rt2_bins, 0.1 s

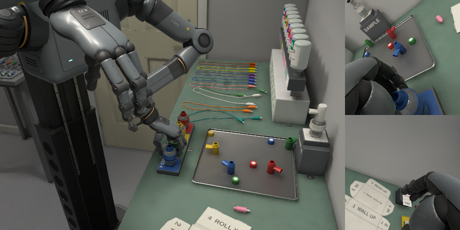R 516 -253 507, 0 0 -100, 100 0 0, 96, tips 17 -13 122, 29 106 123, 6 107 125, -18 107 121. L 330 95 70, 0 1 -100, -81 -58 0, 42, tips 17 -16 124, 26 -76 125, 6 -72 125, -13 -40 66. Base. Camera 851 -529 729, -53 66 -53, 79 61 -4

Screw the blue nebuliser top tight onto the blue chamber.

0 128 128 128 128 128 128 0 128 128 128 128 128 128 128 128 128 128 128 128 128 128 128 128 128 122 189 128 126 127 128 130 128 128 129 128 128 128 128 128 128 128
